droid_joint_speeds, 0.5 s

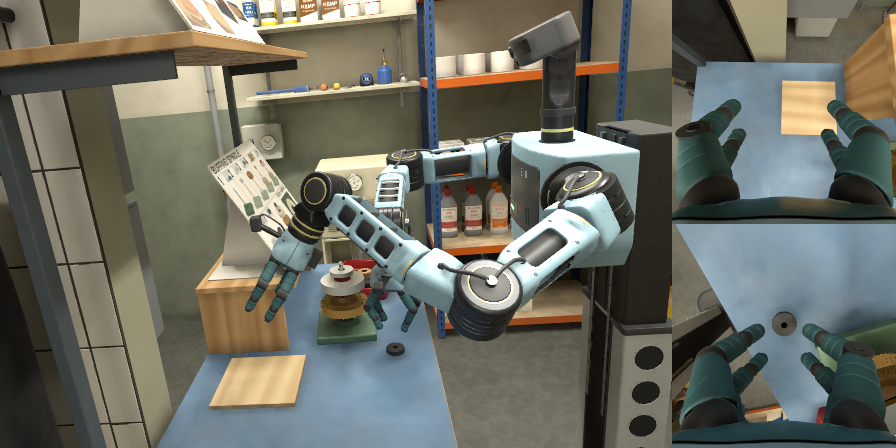R joints 89 3 -98 87 -91 82 -79, 407 71 80, 0 0 -100, 95 -30 0, 38, tips 19 -28 131, 19 27 131, -19 28 131, -19 -27 131. L joints 64 39 -44 93 -133 91 -55, 634 235 232, 57 0 -82, 0 -100 0, 90, tips 19 53 131, 19 -53 131, -19 -53 131, -19 53 132. Torso joints 725. Base. Camera 426 1066 611, 8 -95 -29, -99 -6 -9

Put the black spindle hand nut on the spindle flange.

[-0.03, -0.01, -0.03, -0.02, -0.03, -0.03, -0.01, 0.66, 0.000, 0.000, 0.000, 0.000, 0.000, 0.000, 0.000, 0.000, 0.000, 0.000, 0.000, 0.000, 0.00, 0.00, 0.00, 0.00, 0.00, 0.00, 0.00, 0.19, 0.000, 0.000, 0.000, 0.000, 0.000, 0.000, 0.000, 0.000, 0.000, 0.000, 0.000, 0.000, 0.000, 0.000, 0.000, 0.000]
